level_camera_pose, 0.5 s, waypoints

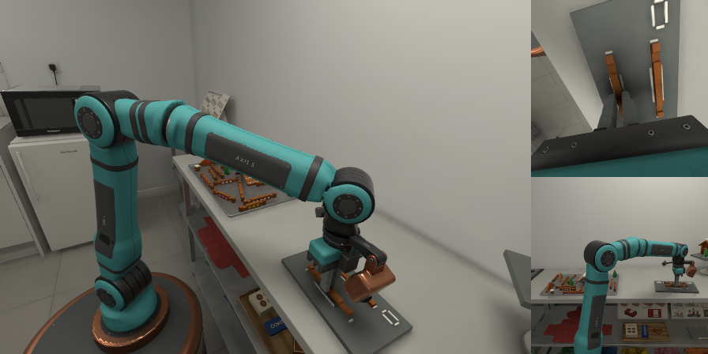R 162 427 378, 0 100 0, 89 0 45, 11. Camera 473, 2 42 91, 100 -5 0
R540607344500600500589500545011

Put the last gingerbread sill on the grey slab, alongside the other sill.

R540609344500600501589499545000
